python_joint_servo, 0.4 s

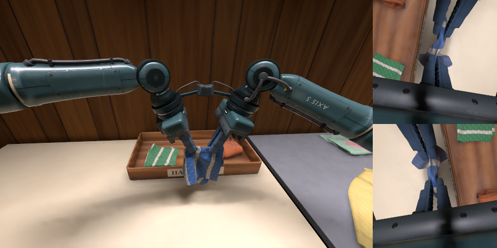R joints 90 42 -67 104 -78 90 -25, 449 -101 964, 8 39 -92, 100 -2 7, 9. L joints 113 21 -97 94 115 -67 -20, 451 -40 965, 7 -39 -92, -100 0 -8, 3. Torso joints 255. Base. Camera 120 -6 1211, 88 -6 -47, -7 -100 0
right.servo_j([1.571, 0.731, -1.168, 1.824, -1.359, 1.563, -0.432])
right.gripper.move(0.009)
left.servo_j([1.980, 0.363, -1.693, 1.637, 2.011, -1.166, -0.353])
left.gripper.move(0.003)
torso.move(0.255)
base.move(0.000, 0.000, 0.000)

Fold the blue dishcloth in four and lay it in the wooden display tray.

right.servo_j([1.445, 0.831, -1.099, 1.871, -1.313, 1.400, -0.508])
right.gripper.move(0.004)
left.servo_j([2.054, 0.226, -1.750, 1.521, 2.041, -1.319, -0.353])
left.gripper.move(0.004)
